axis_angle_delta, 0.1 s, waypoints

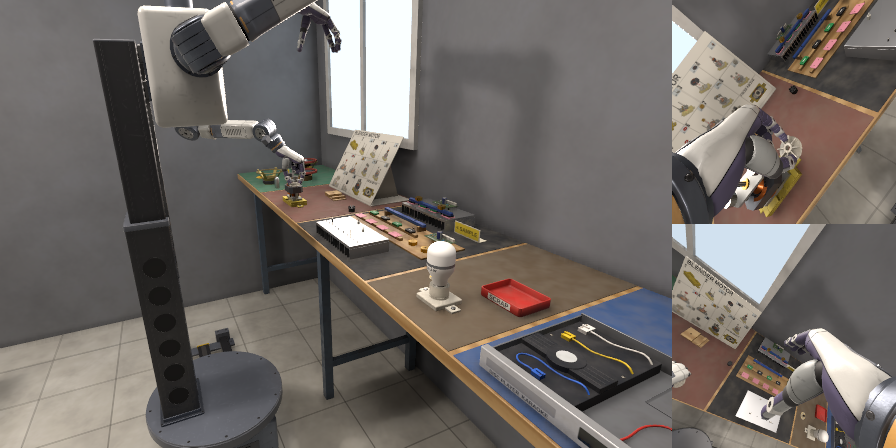R 449 47 1373, 0 0 -100, 100 0 0, 96, tips 15 -12 123, 21 106 124, 4 106 125, -13 107 122, -28 104 102. L 407 231 918, 0 0 -100, -92 39 0, 13, tips 15 -27 125, 15 -67 125, 7 -44 64, -10 -41 58, -21 -41 52. Camera -48 -1210 1237, 38 87 -31, 91 -40 -3

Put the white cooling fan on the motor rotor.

right position: 0.0 0.0 -0.1
left position: 1.7 5.8 5.0; rotation: 0.01 -0.01 -1.00 4.3; gripper: 0.0; thumb: 0.1 -1.0 -0.2; index: 0.2 1.0 -0.2; middle: 0.0 -0.1 -0.2; ring: -0.1 -0.1 -0.1; little: 0.0 0.0 0.0
